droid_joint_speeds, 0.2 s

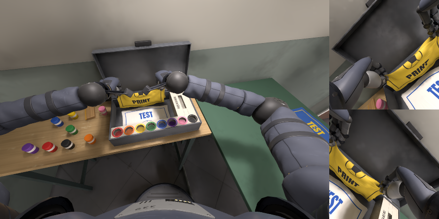R joints 68 23 -75 106 24 -73 59, 589 21 142, 31 6 -95, 89 35 31, 0, tips 14 41 124, 22 50 126, 4 49 126, -13 47 122, -27 49 109. L joints 72 59 -82 127 25 -76 77, 546 219 141, 30 6 -95, -95 -4 -30, 0, tips 17 -46 123, 20 -58 126, 4 -51 124, -13 -50 122, -28 -51 109. Torso joints 693. Base. Head 0 52. Camera 125 0 557, 62 0 -79, 0 -100 0

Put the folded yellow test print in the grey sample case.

[-0.02, 0.02, -0.07, -0.01, -0.05, 0.06, 0.06, 1.00, 0.000, 0.000, 0.000, 0.000, 0.000, 0.000, 0.000, 0.000, 0.000, 0.000, 0.000, 0.000, 0.000, 0.000, 0.000, 0.02, 0.00, -0.12, -0.02, -0.07, 0.05, 0.07, 1.00, 0.000, 0.000, 0.000, 0.000, 0.000, 0.000, 0.000, 0.000, 0.000, 0.000, 0.000, 0.000, 0.000, 0.000, 0.000, 0.000, 0.000, 0.000, 0.00, 0.00, 0.00]
